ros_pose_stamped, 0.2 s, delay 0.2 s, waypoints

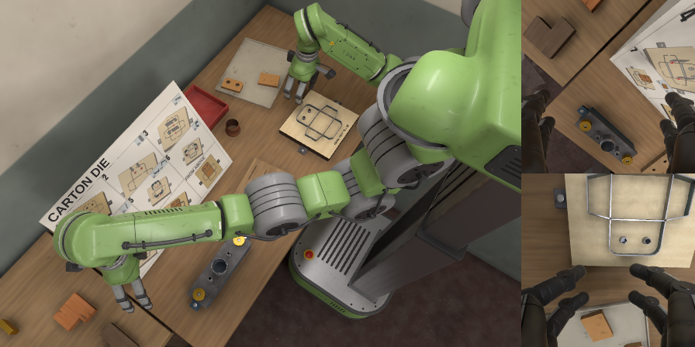R 402 -90 64, 0 2 -100, -5 100 2, 49, tips 18 -33 146, 18 33 146, -18 33 146, -18 -32 146. L 402 581 164, 0 0 -100, 71 -71 0, 126, tips 18 74 147, 18 -74 147, -18 -74 147, -18 74 147. Base. Camera 95 561 979, 25 -35 -90, -82 -57 0
right_pose: {position: {x: 0.4017, y: -0.0900, z: 0.0639}, orientation: {x: -0.025, y: 1.000, z: 0.008, w: 0.001}}
right_gripper: {position: 0.0494}
right_thumb: {thumb_x: 0.0183, thumb_y: -0.0326, thumb_z: 0.1464}
right_index: {index_x: 0.0184, index_y: 0.0328, index_z: 0.1463}
right_middle: {middle_x: -0.0184, middle_y: 0.0326, middle_z: 0.1464}
right_ring: {ring_x: -0.0184, ring_y: -0.0321, ring_z: 0.1465}
left_pose: {position: {x: 0.4020, y: 0.5807, z: 0.1640}, orientation: {x: -0.924, y: -0.383, z: 0.001, w: 0.000}}
left_gripper: {position: 0.1261}
left_thumb: {thumb_x: 0.0184, thumb_y: 0.0740, thumb_z: 0.1466}
left_index: {index_x: 0.0184, index_y: -0.0741, index_z: 0.1465}
left_middle: {middle_x: -0.0184, middle_y: -0.0741, middle_z: 0.1465}
left_ring: {ring_x: -0.0184, ring_y: 0.0741, ring_z: 0.1465}
base: {forward: 0.0000, left: 0.0000, turn_left: 0.000}

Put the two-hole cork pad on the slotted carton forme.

right_pose: {position: {x: 0.5018, y: -0.0585, z: 0.0635}, orientation: {x: -0.053, y: 0.999, z: 0.006, w: 0.004}}
right_thumb: {thumb_x: 0.0183, thumb_y: -0.0320, thumb_z: 0.1464}
right_index: {index_x: 0.0184, index_y: 0.0320, index_z: 0.1462}
right_middle: {middle_x: -0.0184, middle_y: 0.0320, middle_z: 0.1463}
right_ring: {ring_x: -0.0184, ring_y: -0.0322, ring_z: 0.1462}
left_pose: {position: {x: 0.4020, y: 0.5805, z: 0.1639}, orientation: {x: -0.924, y: -0.382, z: 0.002, w: -0.003}}
base: {forward: 0.0000, left: 0.0002, turn_left: 0.000}
